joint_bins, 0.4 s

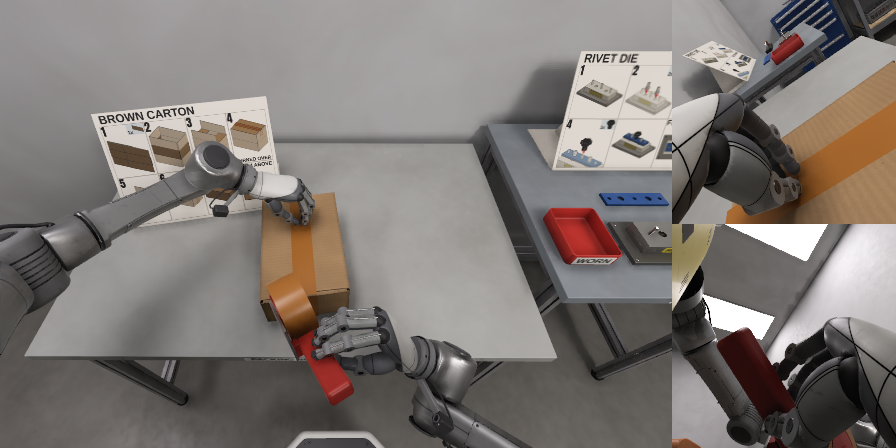R joints -7 32 -54 112 -17 50 62, 275 18 1028, -13 99 -1, 34 5 94, 18, tips 15 30 133, 31 66 136, 7 62 134, -11 59 131. L joints 44 42 -56 72 -66 50 105, 618 87 903, 3 -25 -97, -11 96 -26, 3, tips 17 -41 134, 25 -60 136, 6 -61 135, -11 -61 131. Torso joints 817. Base. Head 0 52. Camera 127 0 1509, 62 0 -79, 0 -100 0

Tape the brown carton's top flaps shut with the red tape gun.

108 152 135 166 138 103 150 4 129 128 128 127 125 126 128 129 129 128 128 128 128 128 128 128 128 128 128 36 128 128 128 128 128 128 128 128 128 128 128 128 128 128 128 128 128 128
